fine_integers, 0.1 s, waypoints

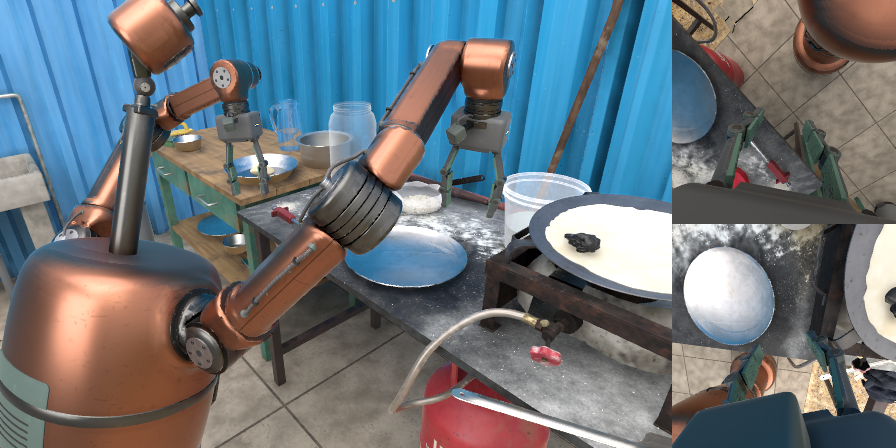R 579 -554 1049, 9 6 -99, 5 -100 -6, 77. L 507 -21 1009, -6 -11 -99, -27 96 -9, 69. Camera -231 -783 1403, 74 51 -44, 55 -84 -4
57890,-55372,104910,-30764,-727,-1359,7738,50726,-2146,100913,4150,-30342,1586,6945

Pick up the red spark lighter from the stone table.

59123,-55760,105310,-29125,-1312,-3622,7721,54917,601,98913,6312,-29539,2433,6281
